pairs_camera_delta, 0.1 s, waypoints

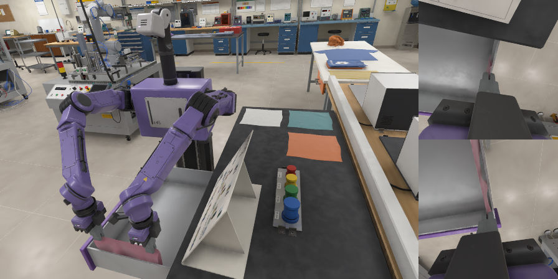R -382 331 840, 7 86 50, -28 50 -82, 2. L -188 347 782, 7 86 50, -28 50 -82, 2. Base. Camera 1502, -7 -86 -50

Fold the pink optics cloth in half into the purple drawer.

R: position x=+1 y=+25 z=+13 rotation rx=-0.4 ry=-1.4 rz=-0.8 grip=-2 | L: position x=+2 y=+24 z=+13 rotation rx=-0.6 ry=-0.3 rz=-0.2 grip=+2 | base forward=+0 left=+0 turn_left=+0.0
